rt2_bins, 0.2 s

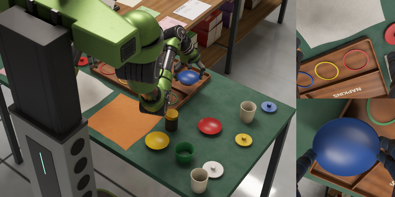R 609 -76 873, 0 0 -100, -60 80 0, 89, tips 0 -53 145, 12 54 146, -12 53 147. L 402 336 924, 0 0 -100, 51 86 0, 126, tips 0 75 145, 12 -74 147, -12 -74 147. Base. Camera -735 -890 2168, 58 45 -67, 61 -79 -1

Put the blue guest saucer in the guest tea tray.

0 111 155 128 128 128 128 103 128 125 128 128 130 128 128 130 128 128 128 128 128 128 128 0 128 128 128 128 128 128 128 128 128 128 128 128
